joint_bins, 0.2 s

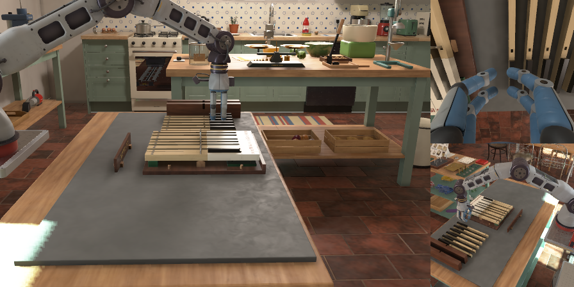R joints -26 56 60 0 64 -63, 932 324 908, -1 -1 -100, 2 100 -1, 15, tips 18 -16 147, 18 16 147, -18 16 146, -18 -16 147. Torso joints 409. Base. Camera 866 -1159 1286, 4 95 -31, 100 -4 1

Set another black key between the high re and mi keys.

124 133 118 128 133 132 31 128 128 128 128 128 128 128 128 128 128 128 128 128 128 128 128
